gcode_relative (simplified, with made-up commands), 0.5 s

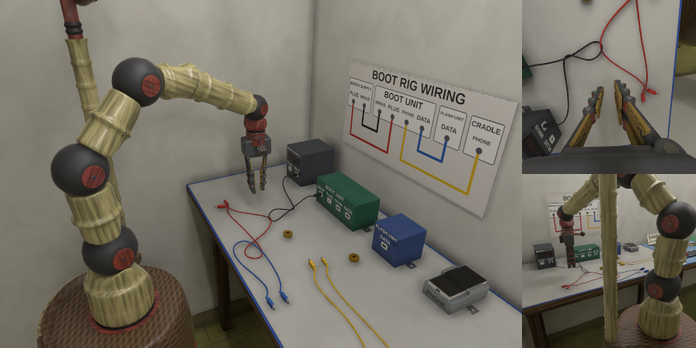R 384 409 914, 0 1 -100, -95 -30 -1, 22. Base. Camera 413 -717 1529, -1 89 -45, 100 0 -2

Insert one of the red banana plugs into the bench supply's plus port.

G91 G1 X-66.6 Y1.3 Z-0.9 A-0.2 B-0.3 C30.5 S22.3
